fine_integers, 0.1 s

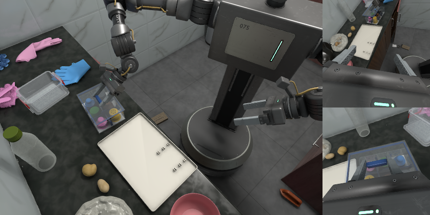R 550 -496 122, 76 -33 -57, -40 -92 0, 56. L 433 61 283, 18 -78 -59, -92 7 -38, 110. Camera 896 26 848, -50 -30 -81, -51 86 0
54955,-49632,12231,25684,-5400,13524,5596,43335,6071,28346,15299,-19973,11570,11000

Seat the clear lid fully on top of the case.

54048,-51666,10459,25592,-5414,13541,4316,43350,6089,28326,15304,-19972,11573,11000
